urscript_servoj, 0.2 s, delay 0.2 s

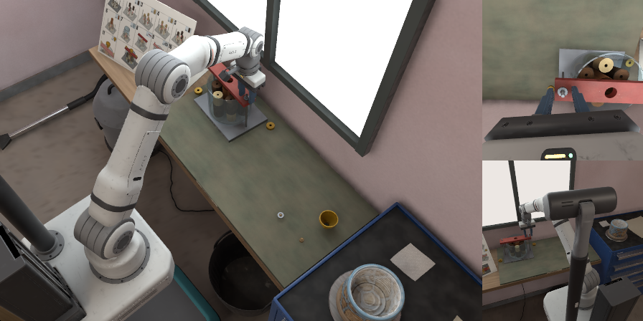R joints -15 39 81 0 60 13, 657 155 188, -1 0 -100, -3 100 0, 35. Torso joints 529. Base. Camera 8 -555 1285, 36 41 -84, 75 -66 0
servoj([-0.2542, 0.6800, 1.4215, -0.0014, 1.0496, 0.2245])
rq_move(173)
set_torso([0.529])
set_base([0.000, 0.000, 0.0000])

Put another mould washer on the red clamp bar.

servoj([-0.2549, 0.6600, 1.4060, -0.0013, 1.0848, 0.2251])
rq_move(164)
